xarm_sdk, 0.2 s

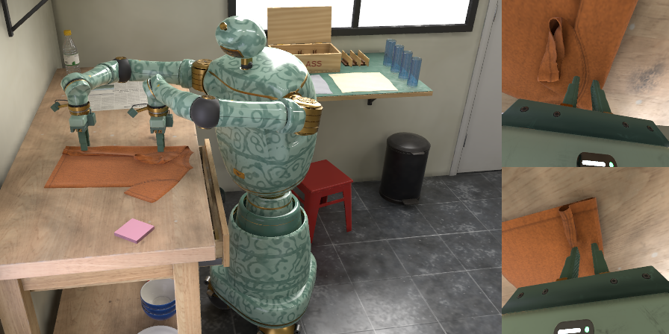R 565 -331 914, 0 1 -100, -65 -76 0, 23. L 376 -157 912, 0 1 -100, -65 -76 -1, 22. Base. Camera 1245 1217 1737, -60 -64 -49, -73 68 1
right.set_servo_cartesian([565.4, -330.7, 914.1, -179.9, 0.3, -40.6])
right.set_gripper_position(180)
left.set_servo_cartesian([375.7, -157.2, 912.1, -179.4, 0.2, -40.2])
left.set_gripper_position(174)
base.move(0.0, 0.0, 0.0)

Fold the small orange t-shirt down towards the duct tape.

right.set_servo_cartesian([570.1, -328.1, 923.8, -179.9, 0.2, -40.6])
left.set_servo_cartesian([379.3, -152.5, 922.5, -179.4, 0.3, -40.3])
base.move(0.0, 0.1, 0.0)
